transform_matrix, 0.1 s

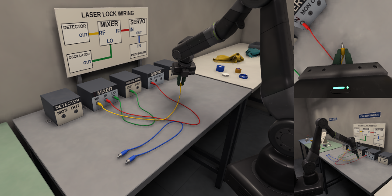R 611 74 79, 33 -10 -94, -28 -96 0, 12. Base. Camera -213 598 462, 83 -33 -44, -37 -93 0
matrix: 0.901 -0.284 0.329 0.611 -0.266 -0.959 -0.100 0.074 0.344 0.002 -0.939 0.079; gripper: 0.012
base: 0.000 0.000 0.000

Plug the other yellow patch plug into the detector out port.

matrix: 0.920 -0.208 0.333 0.597 -0.194 -0.978 -0.074 0.134 0.341 0.004 -0.940 0.088; gripper: 0.000
